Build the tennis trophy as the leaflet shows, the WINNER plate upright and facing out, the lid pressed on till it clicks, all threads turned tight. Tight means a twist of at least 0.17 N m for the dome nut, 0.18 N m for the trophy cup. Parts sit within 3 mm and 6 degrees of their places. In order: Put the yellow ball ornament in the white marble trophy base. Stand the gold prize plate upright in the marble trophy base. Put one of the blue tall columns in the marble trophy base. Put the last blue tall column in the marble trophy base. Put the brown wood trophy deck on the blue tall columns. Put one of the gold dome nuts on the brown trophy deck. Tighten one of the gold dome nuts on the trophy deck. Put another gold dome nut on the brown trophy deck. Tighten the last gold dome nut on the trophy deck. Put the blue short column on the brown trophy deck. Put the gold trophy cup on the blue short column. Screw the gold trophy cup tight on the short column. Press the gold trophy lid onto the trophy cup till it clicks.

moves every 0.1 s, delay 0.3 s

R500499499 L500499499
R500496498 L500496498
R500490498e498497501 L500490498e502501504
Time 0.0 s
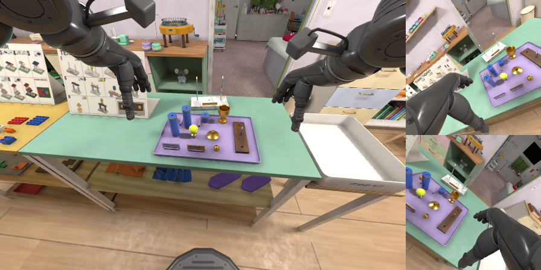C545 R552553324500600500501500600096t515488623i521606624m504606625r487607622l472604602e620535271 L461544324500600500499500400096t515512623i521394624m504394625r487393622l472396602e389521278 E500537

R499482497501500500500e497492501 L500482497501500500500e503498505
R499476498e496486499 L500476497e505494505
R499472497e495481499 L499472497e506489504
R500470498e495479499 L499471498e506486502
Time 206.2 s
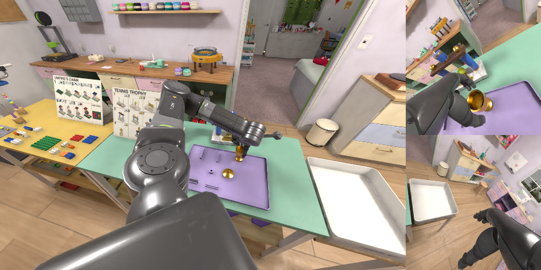C542 R625557228500600500591500541096t515488623i521606624m504606625r487607622l472604602e601545147 L546632366500600500499500400066t515495625i524416625m506413625r490460566l478461560e474559363 E566542

Lt500496500i500505500m500505500
Lt500496500i500505500m500505500
Lt500496500i500504500m500505500
Lt500501500i499499500m500505500
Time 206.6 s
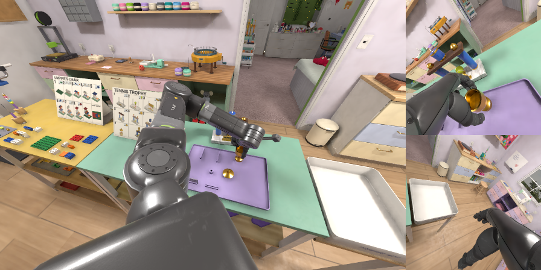C542 R625557228500600500591500541096t515488623i521606624m504606625r487607622l472604602e601545147 L546633366500600500499500400055t515491625i524422625m506419625r490460566l478461560e474559363 E566542

Lm500505500
Lt501496500i499502500m500501500
Lt501488499i500505500m500502499r500500498l501500498
Lt501482498i500508499m500504498r500500497
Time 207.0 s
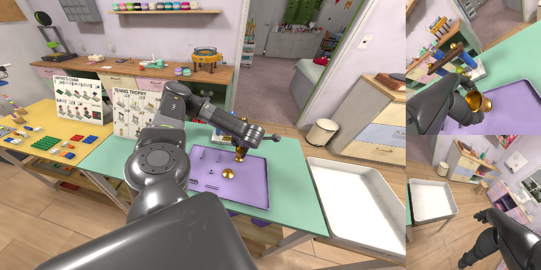C542 R625557228500600500591500541096t515488623i521606624m504606625r487607622l472604602e601545147 L546633366500600500499500400051t515490625i524424625m506424625r490460566l478461560e474559363 E566542

Lm500506498l501500497
Li499509499m500509498r500500497l501500497
Lt501485498r500500497
Ll500500498
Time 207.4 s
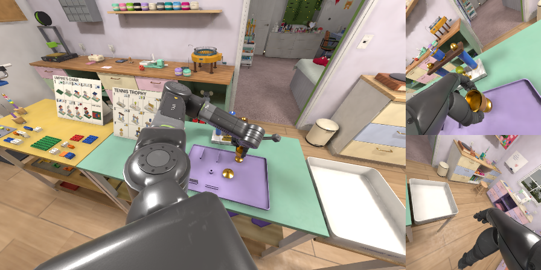C542 R625557228500600500591500541096t515488623i521606624m504606625r487607622l472604602e601545147 L546633366500600500499500400048t515487624i524425625m506424625r490460564l479461558e474559363 E566542

Lr500500497l500500498
hold
Lt501484498r500499497l500499498
L500497499500499500500
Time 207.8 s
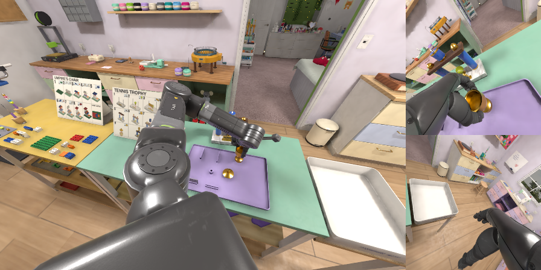C542 R625557228500600500591500541096t515488623i521606624m504606625r487607622l472604602e601545147 L546633366500600500499500400047t515488624i524426626m506425625r490460560l479461554e474559363 E566542

L500489499500498500500
L500478499500496500500r499499498l500499498
L499462500500490500500e500488501
L499449501500485500500
L499441505500481500500r500498499l500499499
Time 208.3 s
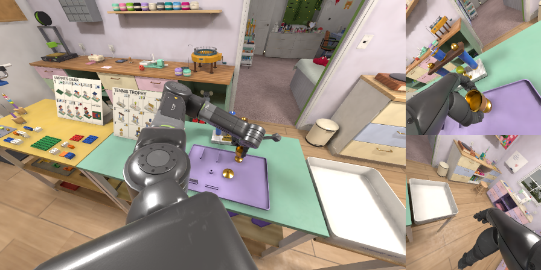C542 R625557228500600500591500541096t515488623i521606624m504606625r487607622l472604602e601545147 L546631366500600500501500400047t515488624i524426626m506425625r490459558l479460553e474558363 E566542

L498439510500480501500
L497442517500480501500
L495444524500480500500
L493450533500480500500
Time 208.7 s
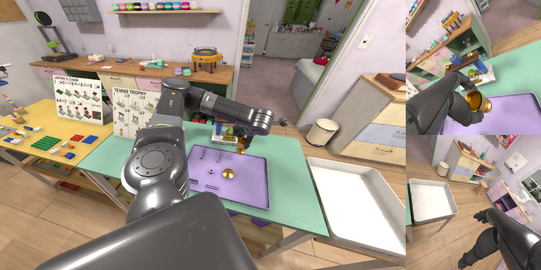C542 R625557228500600500591500541096t515488623i521606624m504606625r487607622l472604602e601544147 L545612368501600500521500402047t515488624i524426626m506425625r490458556l478458551e475553363 E566542

L491456541500480500500
L490464547500480501500e505469497
L489470552501480500500e507471497
L489477553501481500500
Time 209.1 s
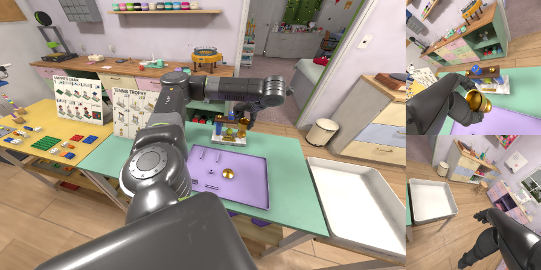C542 R625557228500600500591500541096t515488623i521606624m504606625r487607622l472604602e601544147 L543591379500600499547499412047t515488624i524426626m506425625r490457556l478458551e477548363 E566542

L489485551501482500500
L492497539501486500500
L495507524501491500500
L498508510
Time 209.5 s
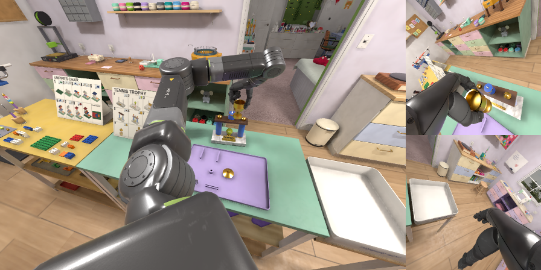C542 R625557228500600500591500541096t515488623i521606624m504606625r487607622l472604602e601544147 L539581399500600499568499427047t515488624i524426626m506425625r490457556l478458551e481539362 E566542

L499503502501498500500
hold
hold
hold
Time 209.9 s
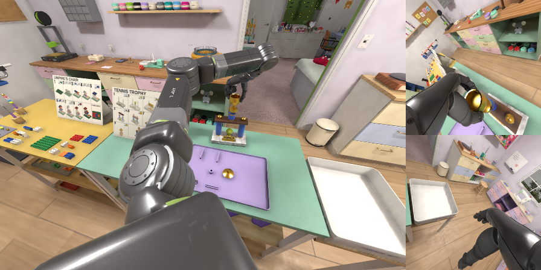C542 R625557228500600500591500541096t515488623i521606624m504606625r487607622l472604602e601544147 L537583408500600499576499435047t515488624i524426626m506425625r490457556l478458551e484540362 E566542

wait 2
L499499500
L499500500
L499501501
L499501501
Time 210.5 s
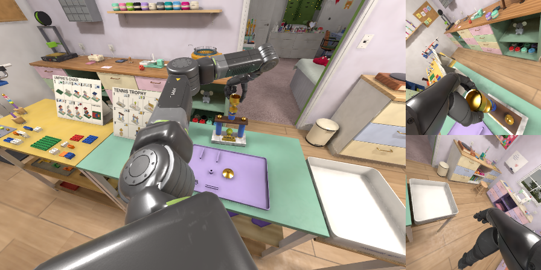C542 R625557228500600500591500541096t515488623i521606624m504606625r487607622l472604602e601544147 L538583408500600500577500436047t515488624i524426626m506425625r490457556l478458551e484540362 E566542

hold
L499499500
L499500499
hold
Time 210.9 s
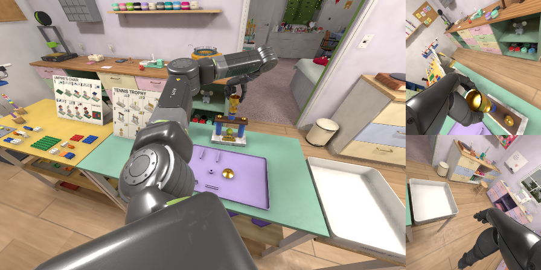C542 R625557228500600500591500541096t515488623i521606624m504606625r487607622l472604602e601544147 L537584409500600500577500436047t515488624i524426626m506425625r490457556l478458551e484541362 E566542

L500501498
L500501499
L500503499
L499503498
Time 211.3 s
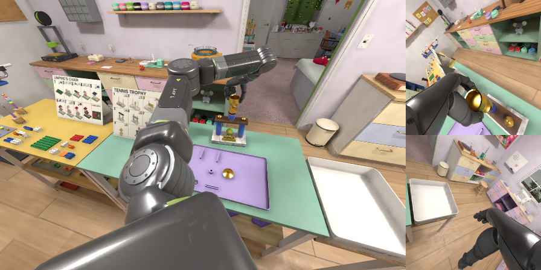C542 R625557228500600500591500541096t515488623i521606624m504606625r487607622l472604602e601544147 L537584409500600500577500436047t515488624i524426626m506425625r490457556l478458551e484541362 E566542

L499504498
hold
L500498499t503484498i499509498
hold
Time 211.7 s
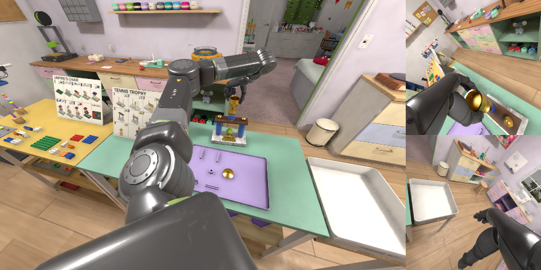C542 R625557228500600500591500541096t515488623i521606624m504606625r487607622l472604602e601544147 L537586409500600500577500436047t515487624i524426626m506425625r490457556l478458551e484541362 E566542

hold
hold
hold
Lt504484498
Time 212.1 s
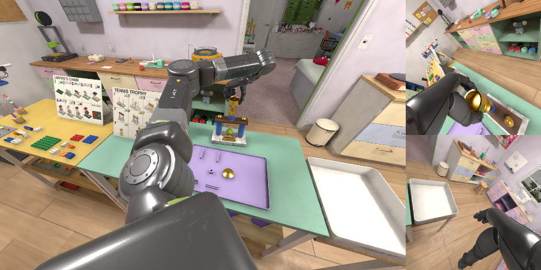C542 R625557228500600500591500541096t515488623i521606624m504606625r487607622l472604602e601544147 L537586409500600500577500436047t514488624i524426625m506425625r490457556l478458551e484542362 E566542

L501498499500502500500
L501498499500508500500
L502498499500517500500
L502498499500533500500
L503498499500548500500
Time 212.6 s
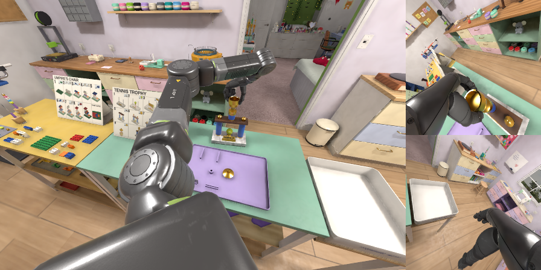C542 R625557228500600500591500541096t515488623i521606624m504606625r487607622l472604602e601544147 L537586409500600500574500433047t514488624i523426625m506425625r490457556l478458551e483542362 E566542

L503498499501556499500
L503498498501557499500
L503498497500557499500
L503498497500557500500
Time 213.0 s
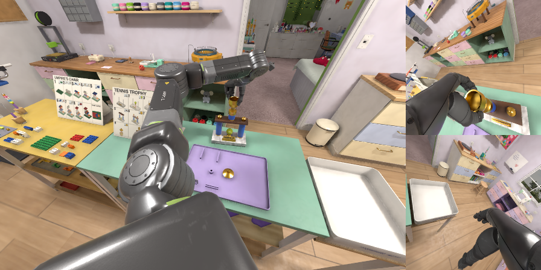C542 R626557228500600500591500541096t515488623i521606624m504606625r487607622l472604602e601544147 L538586409499600500528500404047t515488624i523426625m506425625r490457556l478458551e469545362 E566542

L503498496500556500500
L503498496500555499500
L502498496500554499500
L501498496500553499500
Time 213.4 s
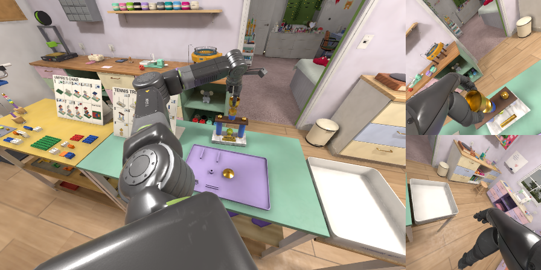C542 R626557228500600500591500541096t515488623i521606624m504606625r487607622l472604602e601544147 L539586408499600500454499411047t515488624i523426625m506425625r490457556l478458551e455551359 E566542

L501498496500552499500
L500498496500552499500
L500498496500553499500
L499498496500555500500
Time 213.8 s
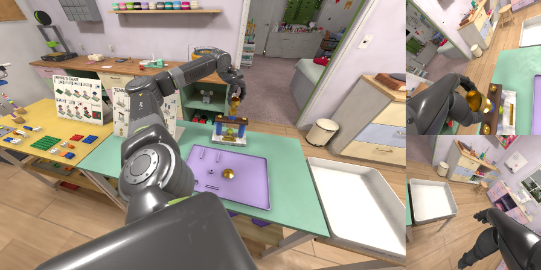C542 R626557228500600500591500541096t515488623i521606624m504606625r487607622l472604602e601544147 L539586407500600500407500464047t515488624i523427625m506426625r490457556l478458551e453551358 E566542

L499498497500556500500
L498498497500556500500e565480507
L499498497500546499500
L499497497501526499500t500483499i499507499m500505499
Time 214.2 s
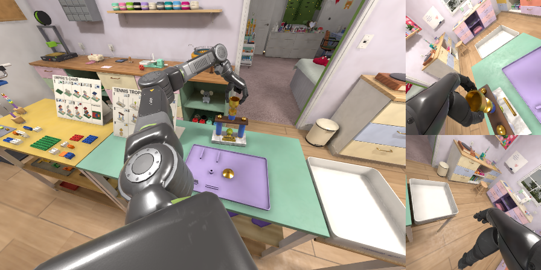C542 R626557228500600500591500541096t515488623i521606624m504606625r487607622l472604602e601545147 L538586407500600500406500534047t516488624i523427625m506426625r490457556l478458551e466548362 E566542

L499498497500510500500
hold
hold
L499498498500497501500t499486499i500506499m500505499
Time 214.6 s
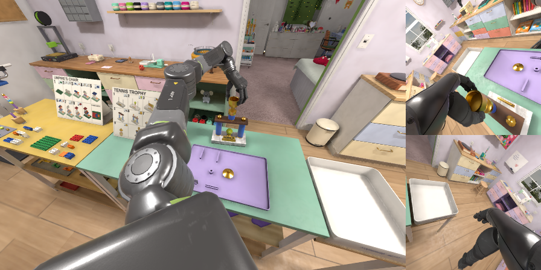C542 R626557228500600500591500541096t515488623i521606624m504606625r487607622l472604602e601544147 L538586406502600500428501570048t517489625i523427625m506426625r490457556l478458551e481544362 E566542

L499499499500493501500t500495500i500502500m500502500
L499499500500485500500t501500500i500499500m500499500
L499498501501477500500t501501500
L498499501501463500500t501502500i499498500m500498500
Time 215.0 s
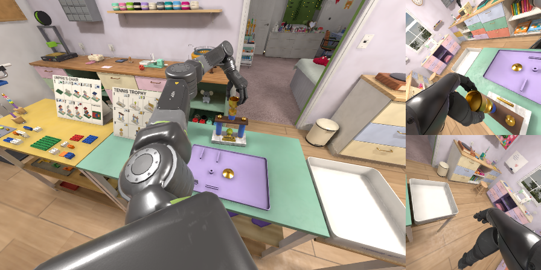C542 R626557228500600500591500541096t515488623i521606624m504606625r487607622l472604602e601544147 L538586406500600499426501567048t515489625i524427625m506426626r490457556l478458551e481544362 E566542

L498499501500452500500t500503500i500498500m500498500
L498499500500446500500t500505500i500494500m500494500r500501501l500500501
L499498499500445499500t499501500i500492500m500492500r500502504l500502504
L499498499501446499500t499498500i500492500m500492499l500501503
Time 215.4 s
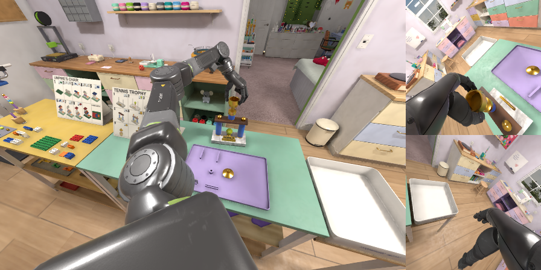C542 R625557228500600500591500541096t515488623i521606624m504606625r487607622l472604602e601544147 L537586407499600500404499529053t516491625i523423626m506423626r490457556l478458551e464547361 E566542

L500498498501447499500i500497500m500497500r500501507l501502505
L502498498500448500500m500501500r500501505l501500503
L502499498500448500500t500498500m500502500r500500504l500500503
L502499500500447500500i500501500r500500502l500500502
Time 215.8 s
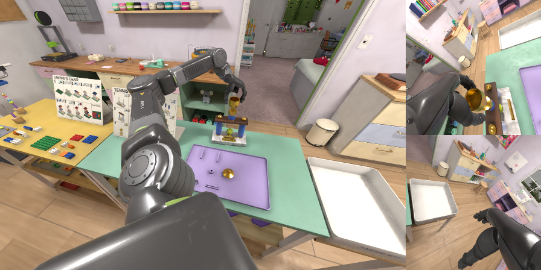C542 R626557228500600500591500541096t515488623i521606624m504606625r487607622l472604602e601544147 L537586408500600500409500458062t515492625i523415626m506414625r490459560l478460554e451552358 E566542

L501499500500445500500r500500502
Re499500500 L501499500500443500500e531486509
L501499499501443501500l501500501
L501498500501443501500r500500501e545481508
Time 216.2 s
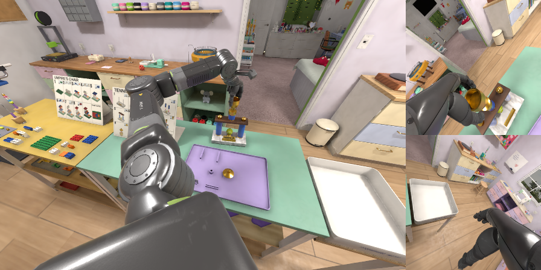C542 R626557228500600500591500541096t515488623i521606624m504606625r487607622l472604602e601544147 L538586407500600500458500409059t515490625i523416626m506417625r490459565l478460558e454551359 E566542

L500500499500443501500
L499498500500442501500l500501501
L500498499499442501500e556487501
L500499499499442501500e556486497
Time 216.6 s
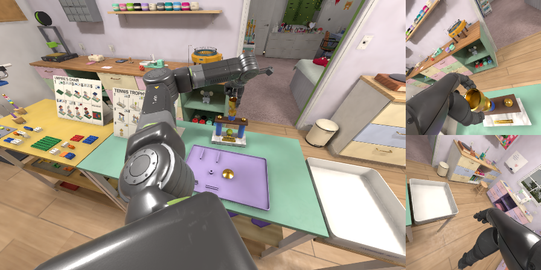C542 R625557228500600500591500541096t515488623i521606624m504606625r487607622l472604602e601545148 L538586408501600501533500406059t515490625i523416626m506417625r490460566l479460559e469545362 E566542

L500500498499443501500e556479492
L499499498499446501500e554475487
L498497499500450501500e552477483
L498497499500456500500e551485482
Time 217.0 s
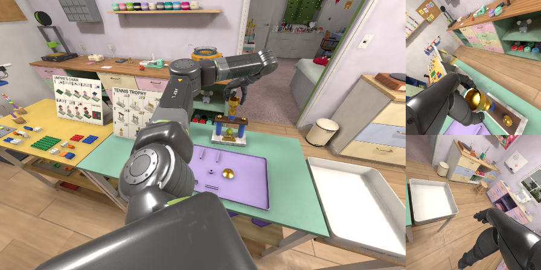C542 R625557228500600500591500541096t515488623i521606624m504606625r487607622l472604602e601545147 L538587408500600500589500455058t515490625i523416626m506417625r490460566l479461559e490539361 E566542

L500496499501472500500
L501496499501488500500
hold
L498499499500500500500
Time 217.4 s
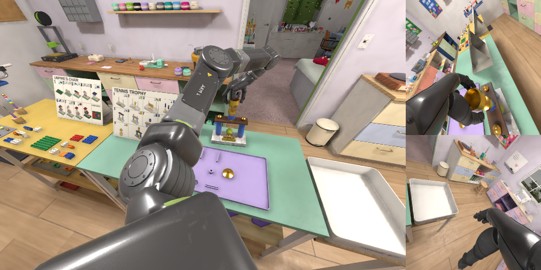C542 R625557228500600500591500541096t515488623i521606624m504606625r487607622l472604602e601545147 L537586408500600500599500512058t515490625i523416626m506417625r490460566l479461559e508533355 E566542

hold
hold
hold
L499499498
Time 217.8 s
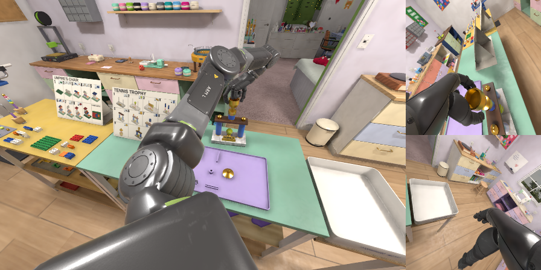C542 R625557228500600500591500541096t515488623i521606624m504606625r487607622l472604602e601545147 L538586408500600500599500514059t515490625i523416626m506416625r490460566l479461559e509533355 E566542

hold
L498498499
hold
hold
hold
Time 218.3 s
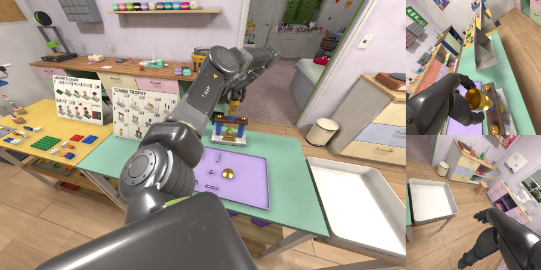C542 R625557228500600500591500541096t515488623i521606624m504606625r487607622l472604602e601545147 L537586408499600500599501514059t515490625i523416626m506416625r490460566l479461559e509533355 E566542

L500499498500503500500t500496500i500505500m500505500
L500499498500507500500
L499499498500514499500m500505500
L499499498500523499500t500496500i500500499m500500499e475495508
L499499498500537500500t499496500i500499500m500499500
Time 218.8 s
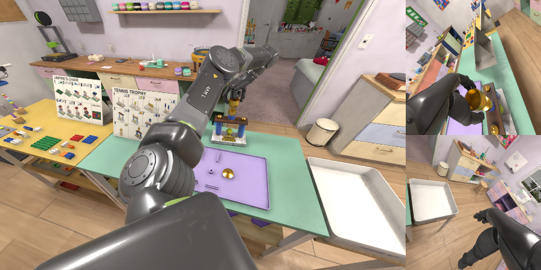C542 R625557228500600500591500541096t515488623i521606624m504606625r487607622l472604602e601545147 L537586408499600500599501512055t515488625i523419626m506419625r490460566l479461559e508532355 E566542

L500499498500549500500i500499500m500499500
L500498498500556500500t500494499i500505500m500505499e445504510
L499498498500558500500t501479495i499513498m500513497r500500497l500499498
L499498498500558499500t503465490i499520497m500520495l501500497e440524507
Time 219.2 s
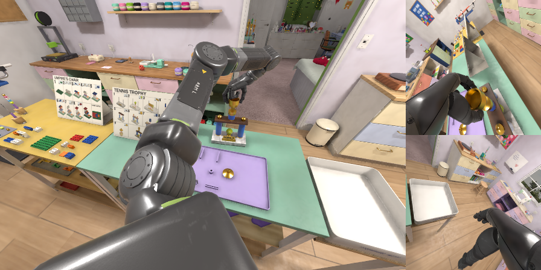C542 R625557228500600500591500541096t515488623i521606624m504606625r487607622l472604602e601545147 L537586408500600500597500474051t516485625i524419625m506419625r490460566l479461559e495530358 E566542

L500498498500558499500t503464489r500500497l501499497
L500498498500557499500t502466490i498518497r500500497l501499498
L500498498500558500500t502470492i498515497m499516496r500500497l501499498
L500498498500558500500t501476494i498512498m500513497l500500498
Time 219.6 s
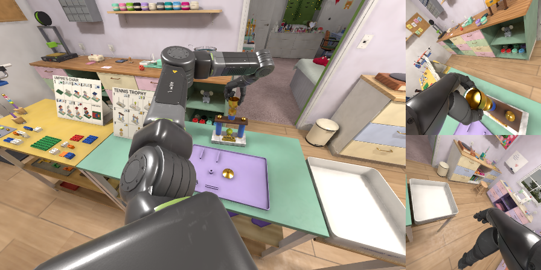C542 R625557228500600500591500541096t515488623i521606624m504606625r487607622l472604602e601545147 L537586407500600500551500414046t516483624i524422625m506422625r490460564l479461557e472537361 E566542

L499498498500558500500t501481496i499510499m500511498r500500497l500500498
L499498498500556500500t501486497i499507499m501508498l500500498
L499498498500554500500t501490499i499505500m500506499r500499497l500499498
L500498498500552499500t500492499l500499498
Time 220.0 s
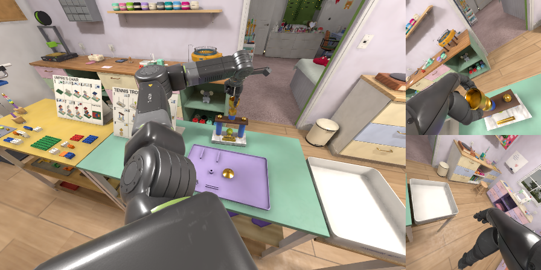C542 R626557228500600500591500541096t515488623i521606624m504606625r487607622l472604602e601545147 L538586407499600500476499403046t515483624i524422625m506422625r490460561l479460555e455549359 E566542

L500498498500551499500t500489499r500499498
L499498499500551500500t501485498i499508499m500508499r499499498l500499499
L499498499500552500500t501482497m501509498l500499499
L499498499500554500500i499509499m501510498r499499499
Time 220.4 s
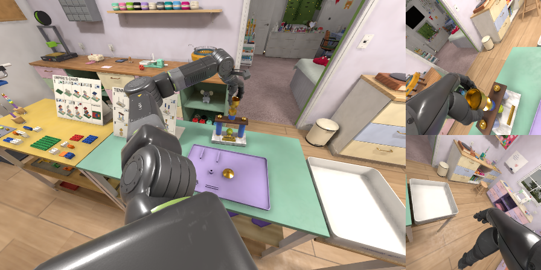C542 R626557228500600500591500541096t515488623i521606624m504606625r487607622l472604602e601545147 L537586407500600500418500443048t515484625i524422626m506421625r490459558l479459552e450553357 E566542

L500498499500555500500t501484497r500499499
L500498499500554500500t501485498i499508499m500509498
L500498499500549500500t500486498e562482507
L500498499500543500500m500508498r500499500
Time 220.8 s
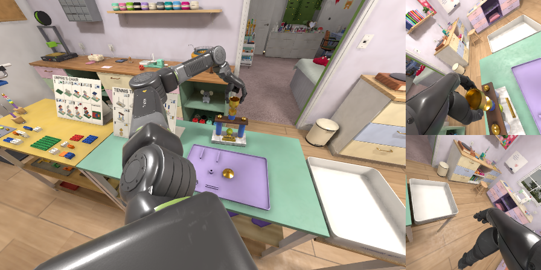C542 R626557228500600500591500541096t515488623i521606624m504606625r487607622l472604602e601545147 L537586407500600500401500510047t516483625i524422626m506421626r490458556l478458551e461546360 E566542

L500498499501535500500i499507499
L500498498500521500500
hold
Lt500483497i499507499m500508498
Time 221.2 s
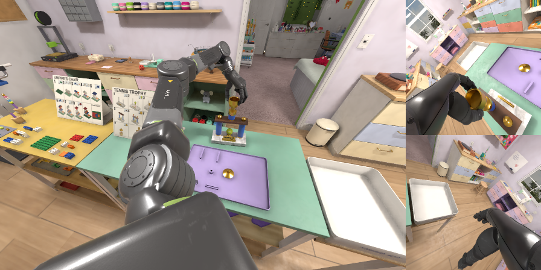C542 R626557228500600500591500541096t515488623i521606624m504606625r487607622l472604602e601545147 L537586408500600500426500567047t516484625i524422626m506422625r490457556l478458551e484542362 E566542

Lt500482497i499508499
hold
Lt500483497
hold
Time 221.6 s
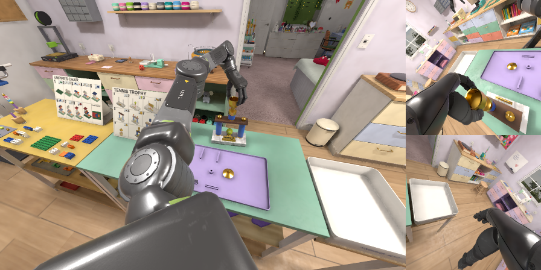C542 R625557228500600500591500541096t515488623i521606624m504606625r487607622l472604602e601545147 L537586407500600500435501576047t516484625i524422626m506422625r490457556l478458551e489542362 E566542

L500497498
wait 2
L500497498500497500500t499490498i500505499m500505499
L500497498500493500500t500498500i500501500m500501500
L500497498501486500500t500501500i500499500m500499500
L499497499501477500500t500501500i499498500m500498500
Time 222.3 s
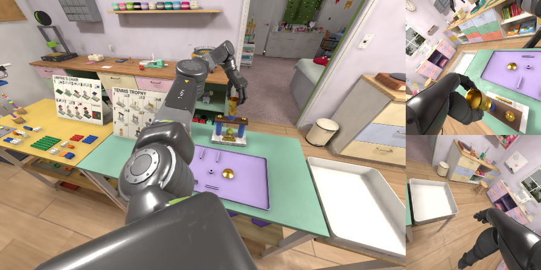C542 R626557228500600500591500541096t515488623i521606624m504606625r487607622l472604602e601545147 L537586407500600499433500574048t516485625i524422625m506422625r490457556l478458551e488542362 E566542

L498498499500463500500t500501500i499497500m500497500e444503498
L498499498500451500500t501501500i500497500m500497500
L499499497500446499500t500504500i500496500m500496500r500502502l500501502
L500498497501446499500t500503500r500503504l500501503
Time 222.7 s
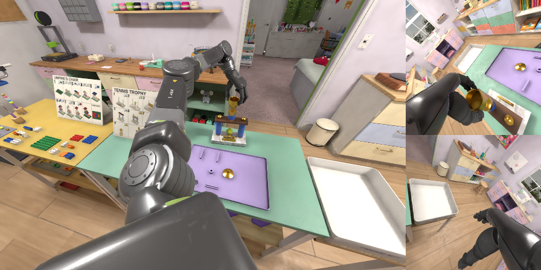C542 R625557228500600500591500541096t515488623i521606624m504606625r487607622l472604602e601545147 L537586408499600500415499552052t515487625i524420626m506420625r490457556l478458551e474542362 E566542

L501498498501446499500r500502507l501502505
L501499498501447499500l500501503
L501499499500448499500t499500500r500500504l501502504
L501499499500448500500r500500502
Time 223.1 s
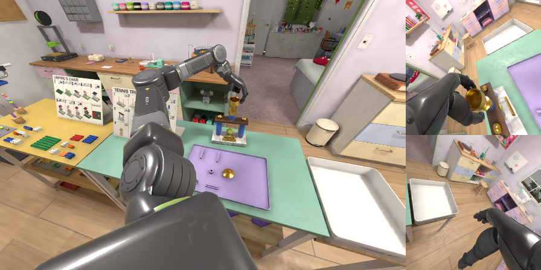C542 R626557228500600500591500541096t515488623i521606624m504606625r487607622l472604602e602545147 L537586407499600500402499483059t516490625i524416626m506416625r490460560l478459554e454550359 E566542

L501498499500447500500r500500502l501501503
L501498499500445500500r500500502
L501499500500443500500r500500502e525481507
L501499500500443501500l500500501
